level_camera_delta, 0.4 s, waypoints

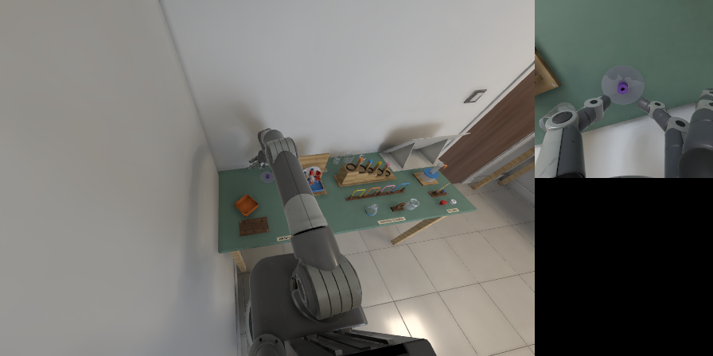R 0 908 789, 1 100 4, -97 0 23, 44, tips 0 -35 176, 30 123 158, 0 33 178, -30 125 157. Base. Camera 997, 0 79 62, 100 0 0

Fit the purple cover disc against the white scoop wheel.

R504564504495502501501t500500500i500501499m500500500r500500500 B500500500
